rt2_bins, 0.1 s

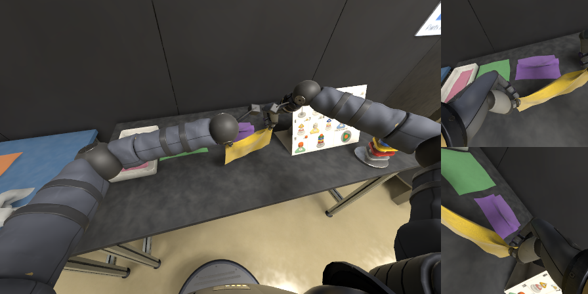R 610 -289 180, 3 -8 -100, 94 35 0, 0, tips 13 35 124, 17 48 125, 7 45 62, -10 43 56, -22 42 51. L 532 -102 179, 13 -34 -93, -94 -35 0, 0, tips 14 -39 124, 17 -53 125, 7 -44 64, -10 -43 57, -22 -41 52. Base. Head -8 46. Camera 130 -12 580, 69 -10 -72, -14 -99 0

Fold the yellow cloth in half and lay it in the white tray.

0 128 128 128 128 128 128 255 128 128 128 128 128 128 128 128 128 128 128 128 128 128 128 128 128 128 128 128 128 255 128 128 128 128 128 128 128 128 128 128 128 128 128 128 128 128 128 128 128 128
